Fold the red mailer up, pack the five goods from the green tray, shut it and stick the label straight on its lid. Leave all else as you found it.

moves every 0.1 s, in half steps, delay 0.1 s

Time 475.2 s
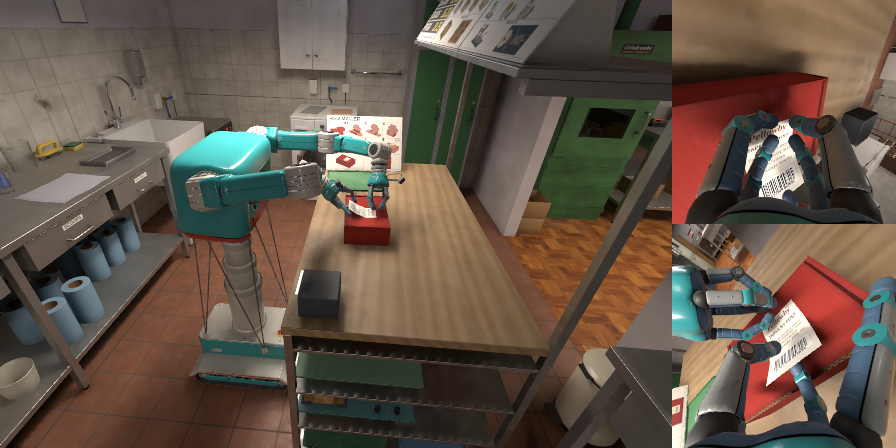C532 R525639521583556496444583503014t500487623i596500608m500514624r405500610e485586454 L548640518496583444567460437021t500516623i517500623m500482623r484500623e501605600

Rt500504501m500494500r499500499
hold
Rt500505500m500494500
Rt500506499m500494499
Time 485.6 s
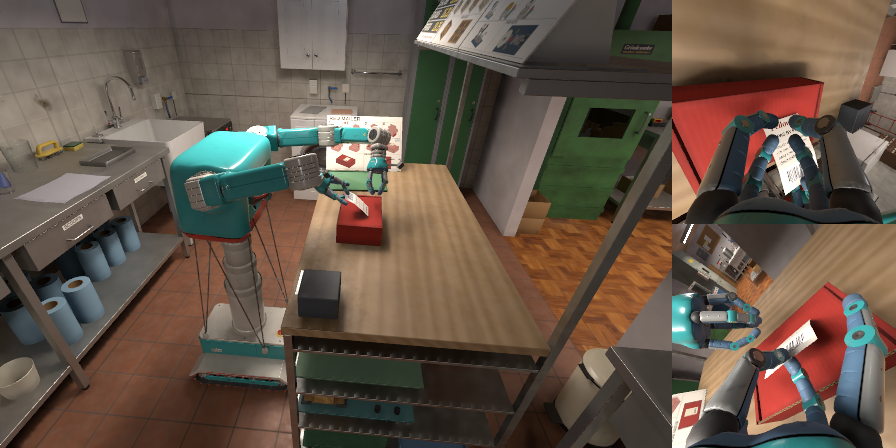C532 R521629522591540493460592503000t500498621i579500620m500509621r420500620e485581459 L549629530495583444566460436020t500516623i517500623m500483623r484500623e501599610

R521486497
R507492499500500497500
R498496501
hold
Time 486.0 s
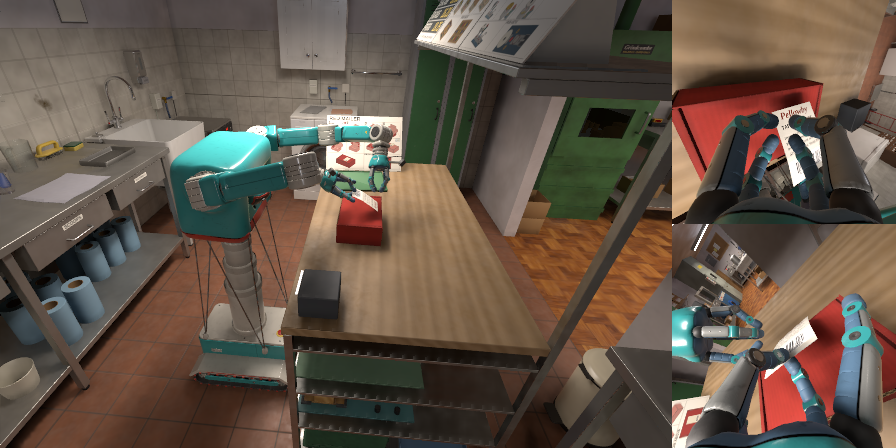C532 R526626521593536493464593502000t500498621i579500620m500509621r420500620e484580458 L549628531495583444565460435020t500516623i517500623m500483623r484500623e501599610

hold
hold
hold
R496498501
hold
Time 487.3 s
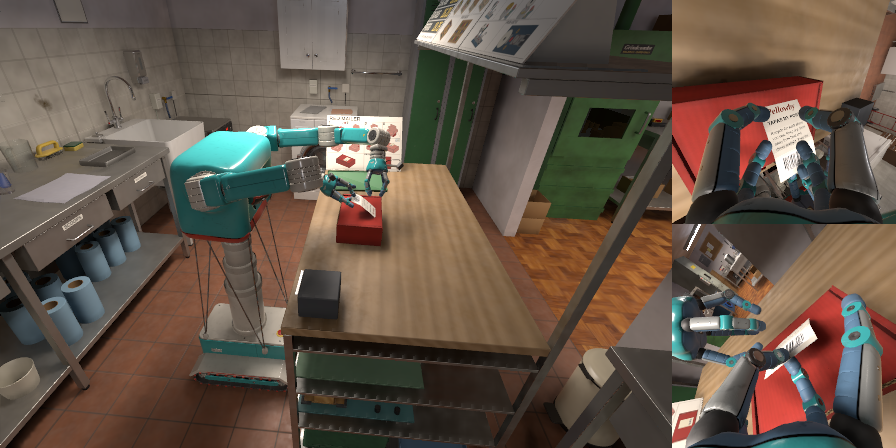C532 R525632521591539490461592504000t500498621i579500620m500509621r420500620e486584460 L546631527495583444564460435048t500531623i530500623m500470623r470500623e501600609

R490516501500500516500 L478516471499502498500i501500500
R493516501502500517500 L478516471
R494514502502500517500e499498493 L481514474500502497500
R497512500502500517500 L487508485
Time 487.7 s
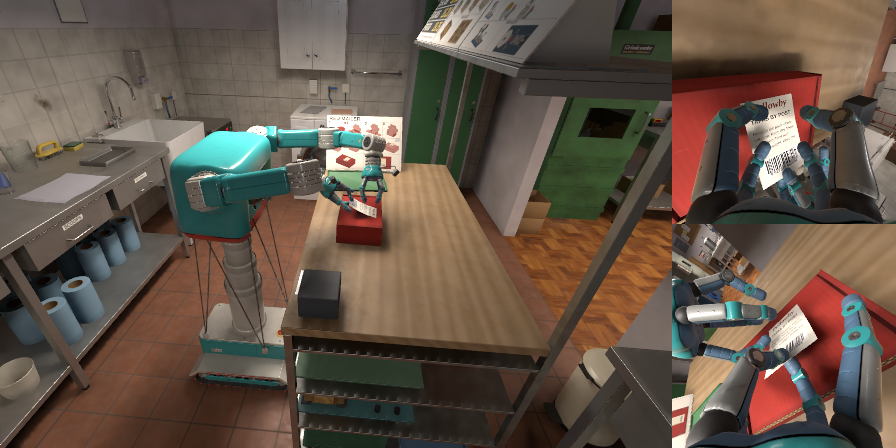C532 R524637522586551491450586505000t500498621i579500620m500509621r420500620e486586459 L542635521495583444563459434050t500532623i531500623m500468623r468500623e501602608

R497512500503500519500 L493500495
R498516501503498521500
R500518500502498524500
R500510500502500517500t500504498m500497499
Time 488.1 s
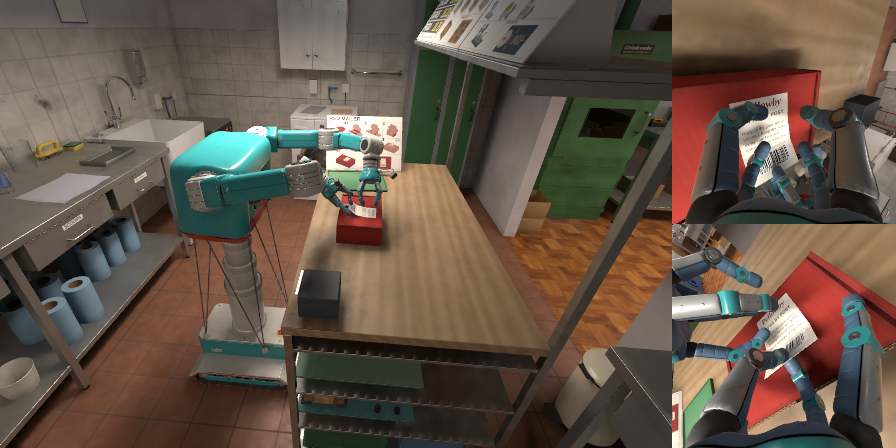C532 R523641522577563492437578506000t500498621i579500620m500509621r420500620e486586457 L540636519496583444562458433050t500532623i532500623m500468623r468500623e501603607

hold
hold
hold
hold
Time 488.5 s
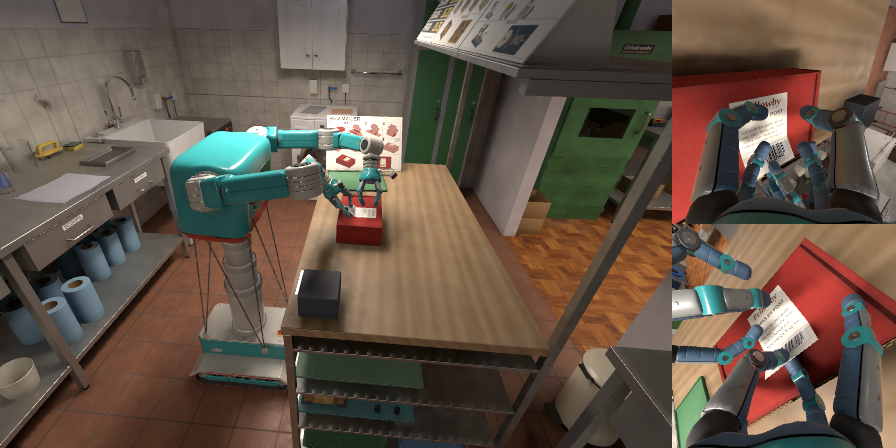C532 R523643522572569493432573507000t500499621i579500620m500509622r420500620e486587456 L540636519496583444562458433050t500532623i532500623m500468623r468500623e501603607

hold
R500498500
R502498499
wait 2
L488518489
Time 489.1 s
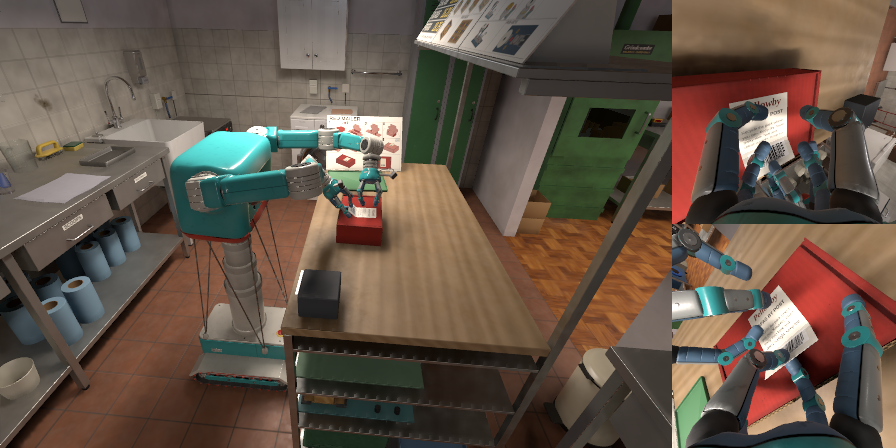C532 R523643522572569493432573507000t500499621i579500620m500510622r420500620e486587456 L540636519496583444562458433050t500532623i532500623m500468623r468500623e501603607

L479536479
L483534483
L492520494
L496512501
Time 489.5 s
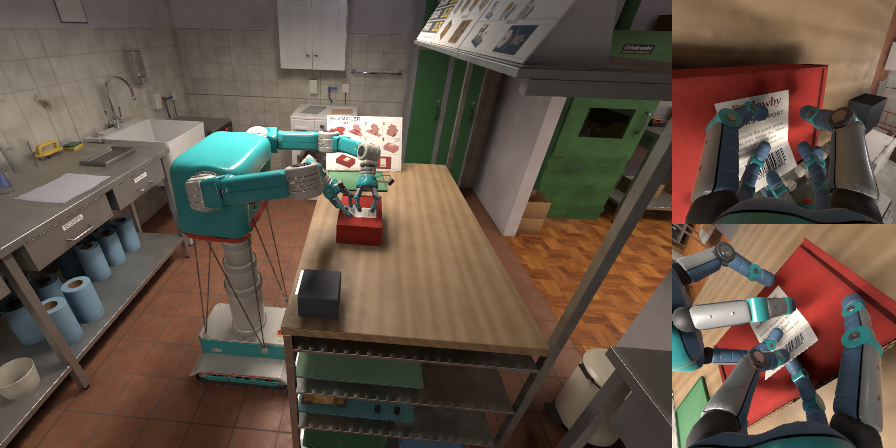C532 R523643522572569493432573507000t500499621i579500620m500510622r420500620e486587456 L538642516496583444562458434049t500532623i531500623m500469623r468500623e501606606

Rm500495498
Li503500501m500496501
Lm500496502
Rt500498500m500499500 Li504500502m500495502
Rm500500499 Li505500502
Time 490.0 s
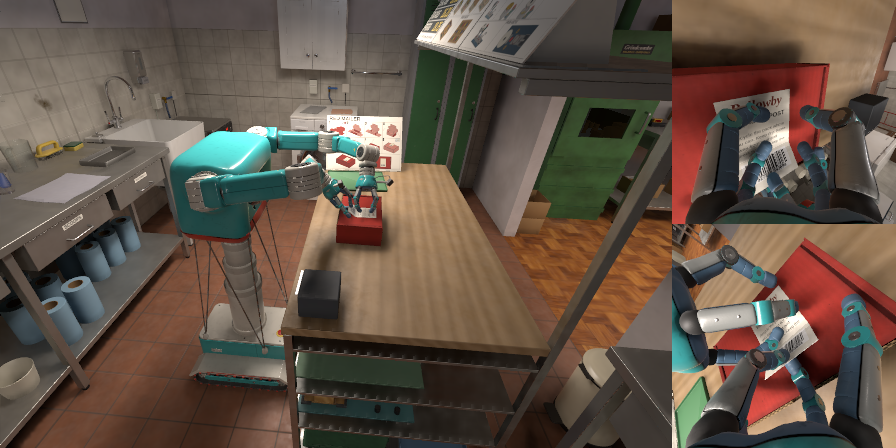C532 R523643522572569493432573507000t500499621i579500620m500510622r420500620e486587456 L537642516496583444562458434047t500532623i529500622m500471622r468500623e501606607

Rt500497500m500501500 Lm500494502
Rt500497500m500501500 Li506500502m500493502
Rm500500501
Rt500497500 Li507500502m500492503
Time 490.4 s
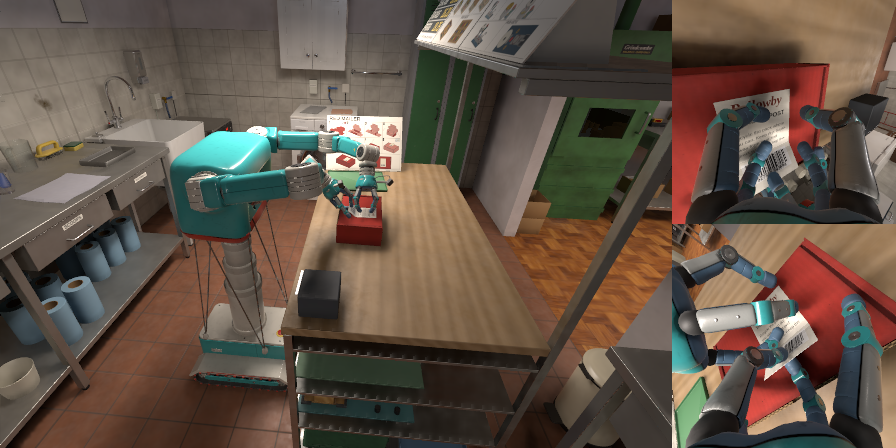C532 R523643522572569493432573507000t500496621i579500620m500510622r420500620e486587456 L537642516496583444562458434047t500532623i529500622m500471622r468500623e501606607

Rt500497500
Rt500497500 Li508500502m500491503
Rt500497500m500501500 Lm500490503
Rt500497501 Li509500502
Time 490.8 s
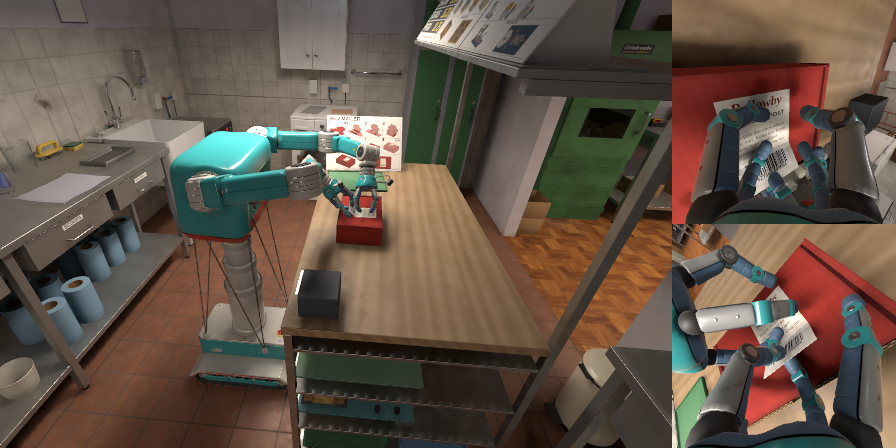C532 R523643522572569493432573507002t500493621i579500620m500509622r420500620e486587456 L537642516496583444562458434047t500532623i529500622m500471622r468500623e501606607

Lm500489503
Li510500502m500488503
hold
Lm500487503
R497492500 Li511500503
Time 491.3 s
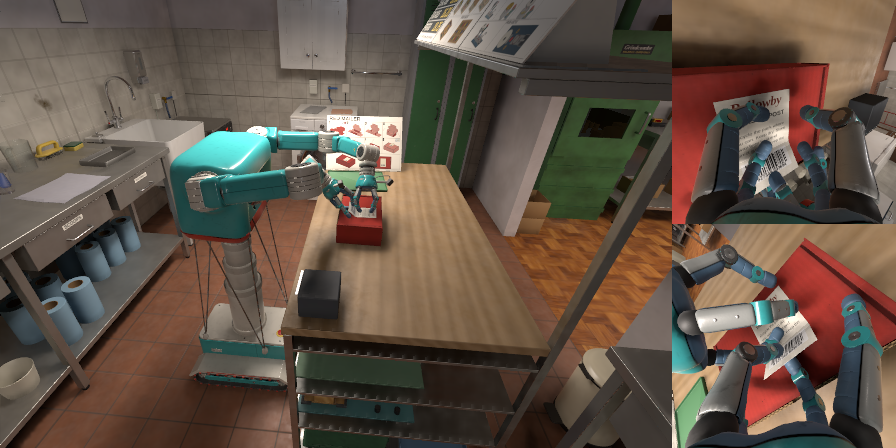C532 R523643522572569493432573507006t500490622i579500620m500509622r420500620e486587456 L537642516496583444562458433047t500532623i530500623m500471623r468500623e501606607

R494486500 Lm500486503
R492482499
R489480502 Li511500502m500485502
R486478502 Li511500502
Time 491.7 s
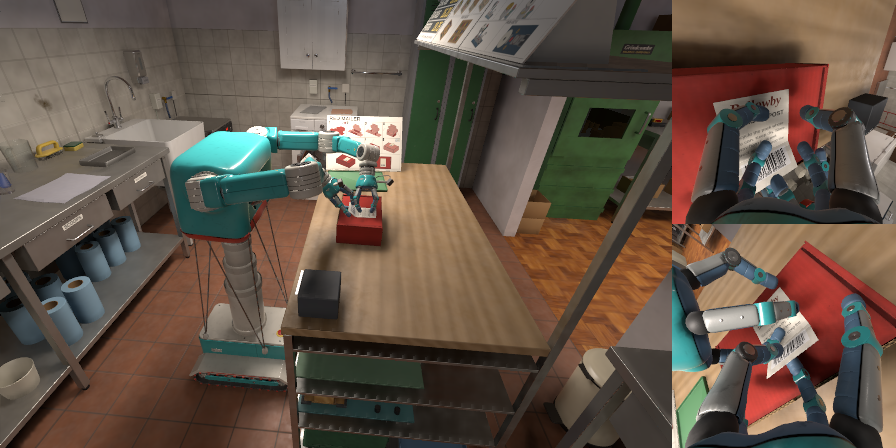C532 R523641522572569493432573507010t500490622i579500620m500514624r420500620e485586456 L537642516496583444562458434049t500532623i531500623m500470623r468500623e501606607

R489478502
R491482502
R491488502
hold
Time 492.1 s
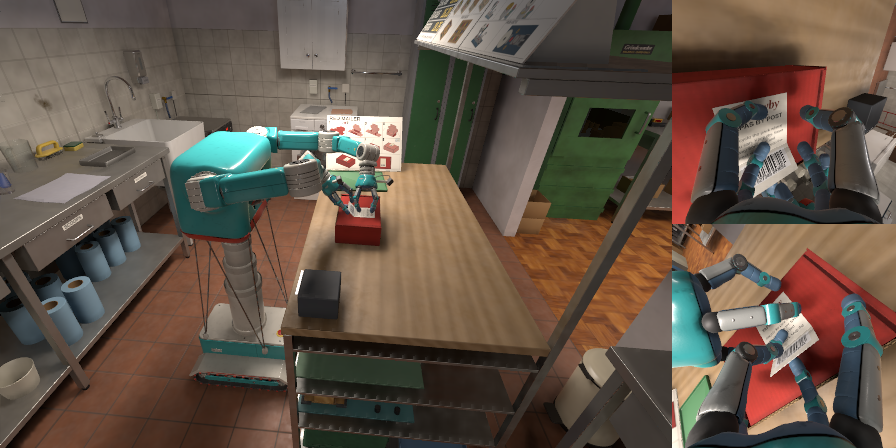C532 R522639522572568492432573507015t500490622i579500620m500518626r420500620e485585456 L537641516496583444562458434051t500532623i533500624m500467623r468500623e501606607

Lm500489502
L501516502
L501518502
R494492502t500499500 L501520502i508500501
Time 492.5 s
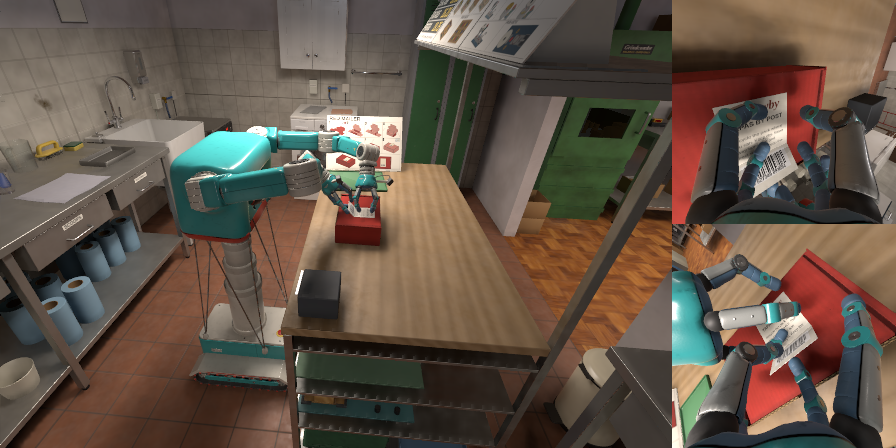C532 R522638522573568492432573507013t500490622i579500620m500517625r420500620e485585456 L537641516496583444562458434051t500532623i533500624m500467623r468500623e501606607

R497494500500500500500t500497501
R497490500t500496501 Lm500490502
R494486500t500496501 L501520502
R493486501t500496501
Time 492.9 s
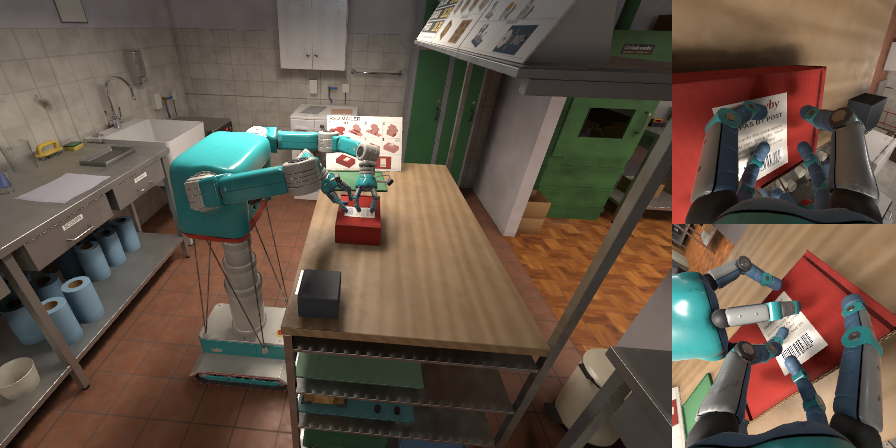C532 R520637522573568493432573507009t500487623i579500620m500510622r420500620e485584456 L537642516496583444562458434051t500532623i533500623m500467623r468500623e501606607

Li507500501
Lm500490503
hold
hold
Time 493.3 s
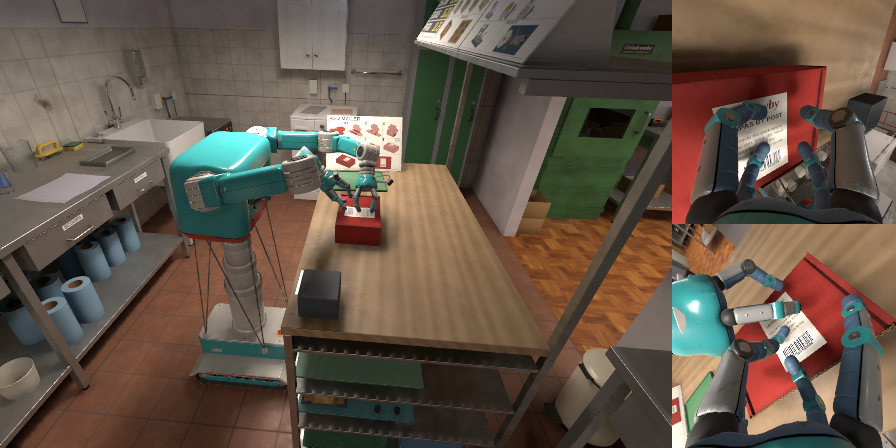C532 R519635522573568493432573507013t500484623i579500620m500510622r420500620e484583456 L537642516496583444562458433051t500532623i533500623m500467623r468500623e501606606

hold
Li506500502m500490503
R503500500
Lm500491503
hold
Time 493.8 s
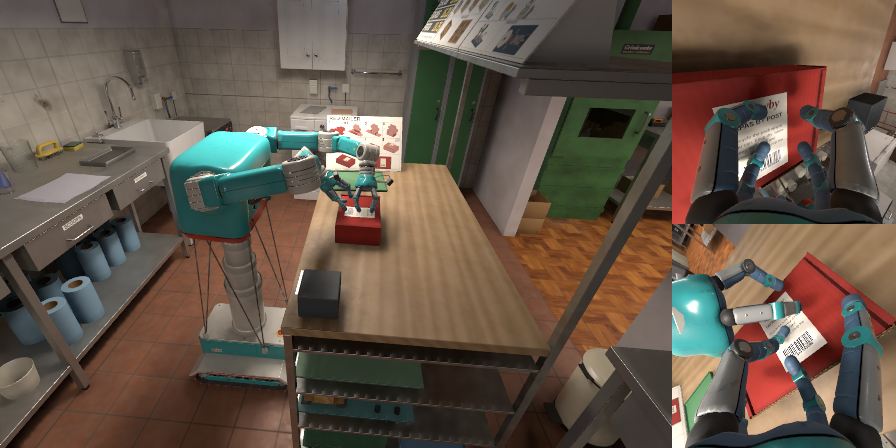C532 R520635522573568493432573507013t500484624i579500620m500510622r420500620e485583456 L537642516496583444562458433051t500532623i533500623m500468623r468500623e501606606

R502498499
Li505500501
R499496496503502500500
R484492482510512502500 L501514502
R468486466518520503500 L501508502
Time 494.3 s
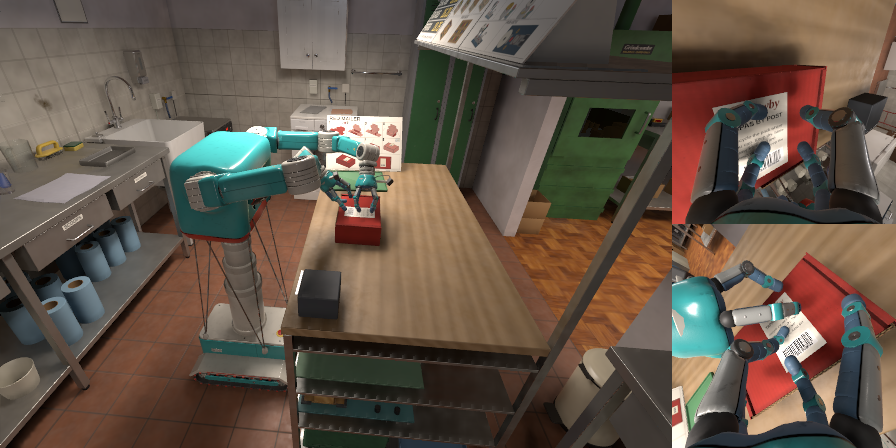C532 R519635521572569492432573510013t500484624i579500620m500510622r420500620e484583455 L537642516496583444562458433051t500532623i533500623m500468623r468500623e501606607

R460482460522524504500 L501502502
R461482457522526504500 L501496502i504500501m500491502
R465482453524526503500 L501490502
R472484450525526505500 L496486501i501500500m500493501
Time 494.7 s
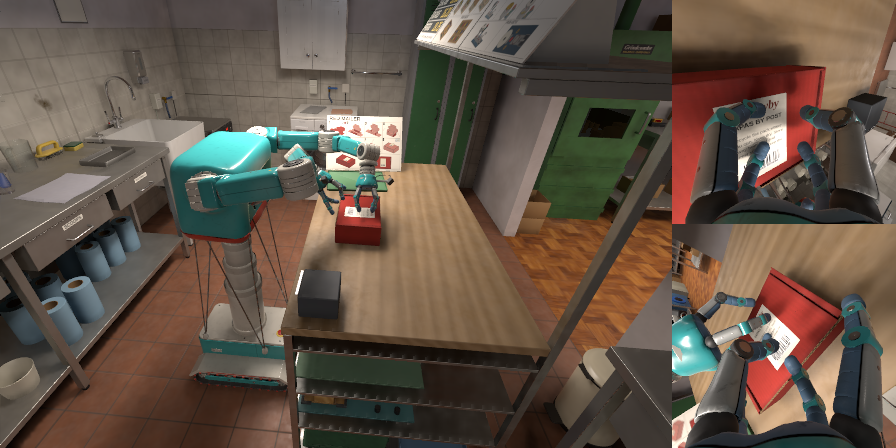C532 R511632512569572491434567534013t500484624i579500620m500510622r420500620e483582448 L537641516496583444562459433053t500532623i536500624m500465625r468500623e501605606

R481486445522526504500 L476488502i497500499m500496500
R489488444522526504500 L457492505i496500499m500505499
R493490443522526504500 L450502506i496500499m500507498
R496490440522524504500 L454508505m500507498
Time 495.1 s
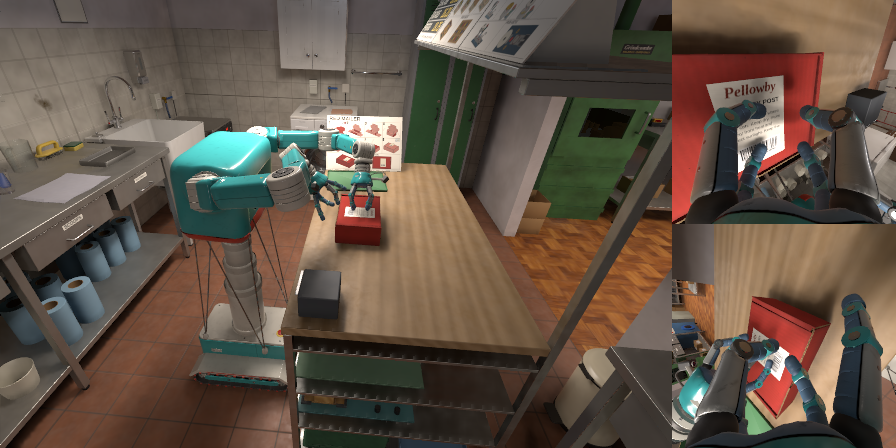C532 R507629500565576491442557558013t500484624i579500620m500510622r420500620e478583435 L531639517496583444562458433056t500532623i534500623m500462625r468500623e501604610

R497490439524524503500 L471518504
R497492444522524504500 L489522502
R498494467513516502500 L497516500
R499496490
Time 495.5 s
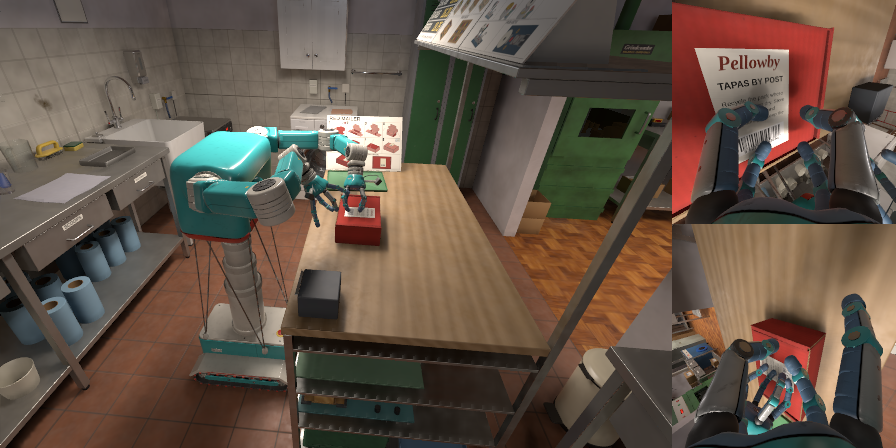C532 R507628488561579493452544576013t500484624i579500620m500510622r420500620e469585421 L526642517496583444562458434048t500532623i530500622m500470622r468500623e501606614

R500500500500500500500 Li502500501
Lm500497502
Li503500502m500496502
Rt500492502i499500500m500508503r501500500 Lm500495502
Rt500475505i497500501m500529507r503500501 Li504500502
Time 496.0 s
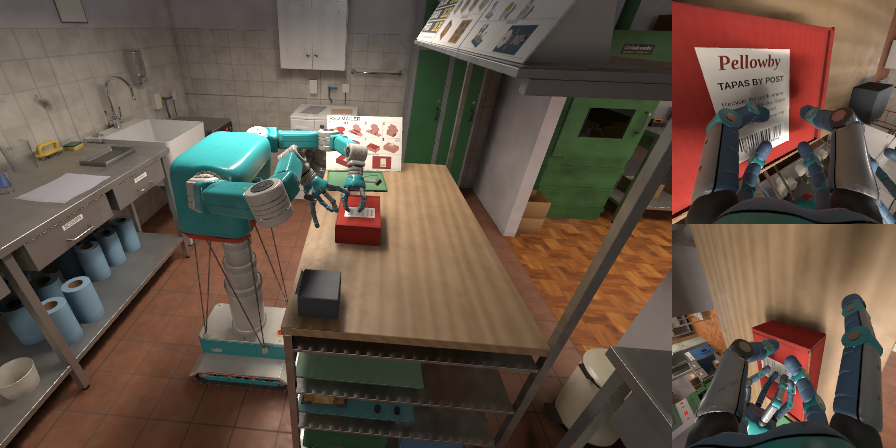C532 R507628487561579493453544577013t500484624i579500620m500510622r420500620e468586419 L526642517496583444562458434048t500532623i530500622m500471622r468500623e501606614

Rt500458503i495500502m500541506r505500502 Lm500494502
Rt500457499i495500502m500554498r506500502 Li505500502
Rt500469496m500540495r504500502 Lm500493503
Rt500483496i498500501m500526494 Li506500502
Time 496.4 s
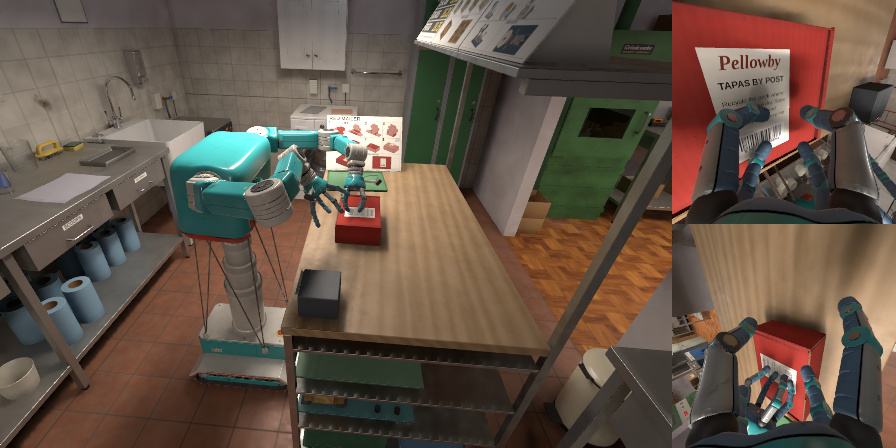C532 R507628487561579493453544577087t500446628i575500622m500547629r425500622e468586419 L526642517496583444562458434048t500532623i530500622m500471622r468500623e501606614

Rt500491497r501500501 Lm500492503
Rt500494498 Li507500502m500491502
L500506500t500503500i511500502m500487502r497500500
Rt500500499 L498480504498494501500t500512500i522500501m500476501r488500500
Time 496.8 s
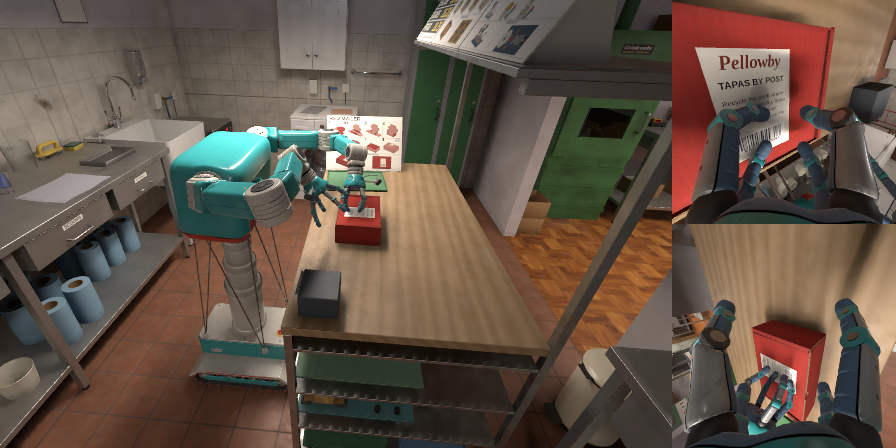C532 R507628488561579493453544577126t500428624i573500623m500572623r427500623e468586419 L526642517496583444562458434047t500532623i530500623m500471623r468500623e501606614

Rt500501500 L496450514498488501500t500520500i534500499m500464499r480500500
L490440546497486500500t500525500i532500497m500465496r474500500
R497496500 L483450581496484498500t500527500i524500498m500476498r472500500
L481472601496482498500t500522499i516500499m500486499r476500499
